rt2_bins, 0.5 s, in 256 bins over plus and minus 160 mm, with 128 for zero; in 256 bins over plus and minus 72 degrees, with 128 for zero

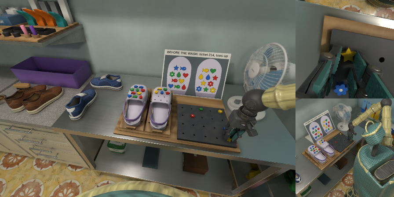R 615 -201 48, 0 0 -100, -12 99 0, 22. Base. Camera 127 32 614, 68 29 -67, 39 -92 0

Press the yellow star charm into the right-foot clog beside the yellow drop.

0 132 155 169 128 128 132 219 128 128 128
